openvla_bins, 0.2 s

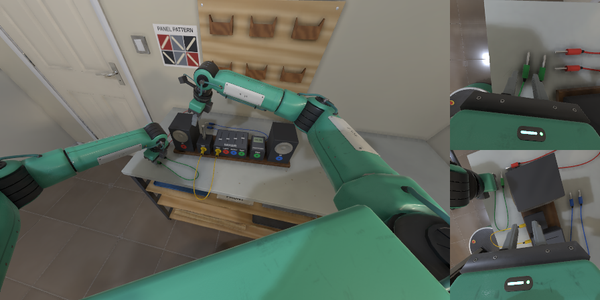R -125 -130 655, -31 55 77, 32 -71 63, 31. L -339 48 755, -31 53 79, 39 -68 61, 32. Base. Camera 634, 0 -67 -75

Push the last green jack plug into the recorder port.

128 128 128 128 128 128 71 126 129 132 128 127 127 73 128 128 128
